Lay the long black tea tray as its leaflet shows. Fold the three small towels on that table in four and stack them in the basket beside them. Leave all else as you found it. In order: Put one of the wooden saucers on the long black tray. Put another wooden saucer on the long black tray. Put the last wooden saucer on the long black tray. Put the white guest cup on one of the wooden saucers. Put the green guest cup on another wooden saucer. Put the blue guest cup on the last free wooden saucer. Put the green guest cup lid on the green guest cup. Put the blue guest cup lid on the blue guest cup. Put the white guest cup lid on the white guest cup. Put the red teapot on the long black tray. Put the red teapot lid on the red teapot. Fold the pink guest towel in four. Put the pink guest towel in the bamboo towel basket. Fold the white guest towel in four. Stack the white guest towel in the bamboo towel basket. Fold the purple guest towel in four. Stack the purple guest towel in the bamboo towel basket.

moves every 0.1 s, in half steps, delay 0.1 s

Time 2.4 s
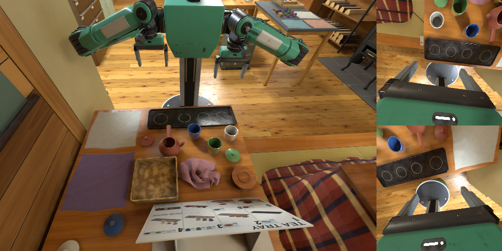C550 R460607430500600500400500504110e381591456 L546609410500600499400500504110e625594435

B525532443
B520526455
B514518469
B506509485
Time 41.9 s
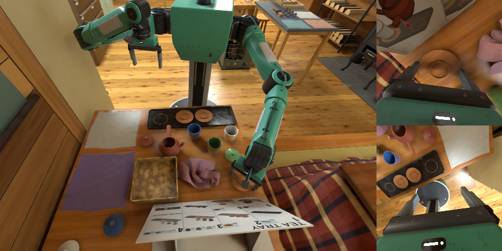C550 R456607429500600500402500519110e382591467 L563680323500600500424500566103e602612407

L499472502500500500497
L499462502
L501454503
L503454504
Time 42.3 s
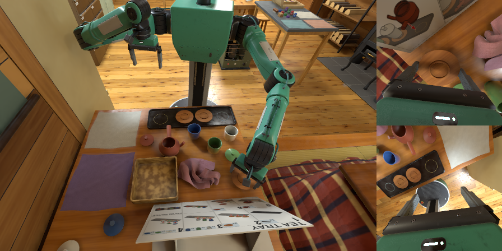C550 R456607429500600500402500519110e382591467 L562673323500600500425500566103e604609407

L501454503
L500454504e498474495
L498454504
L500452504
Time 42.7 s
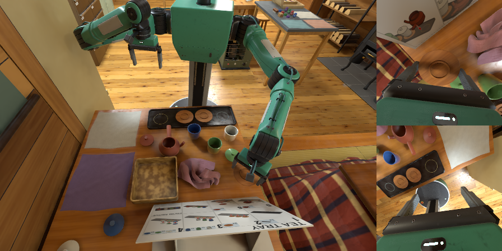C550 R456607429500600500402500519110e382591467 L562663324500600499425500566103e605604407

L500456509
L499456515
L499458529
L498462541
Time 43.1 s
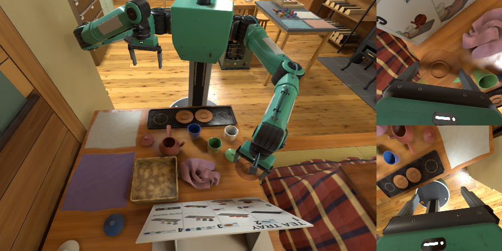C550 R456607429500600500402500519110e382591467 L562654327500600499424500566103e610600407

L499472557
L496482572502500501500
L495492578e549502518
L495496578e547500518
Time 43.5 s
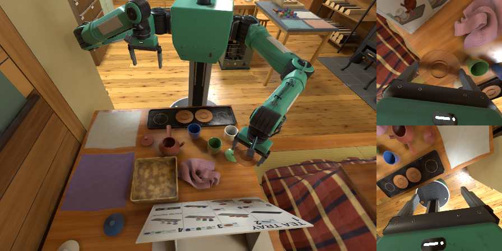C550 R456607429500600500402500519110e381591467 L561650341500600499424500566103e622600411

L495498578e542504518
L494500580e540506519
L494500580
L494500580
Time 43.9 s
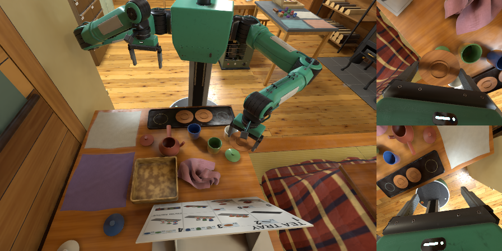C550 R456607429500600500402500519110e382591467 L560650358500600499424500565103e632600416

L495500578
L495498578
L494498580
L494498580
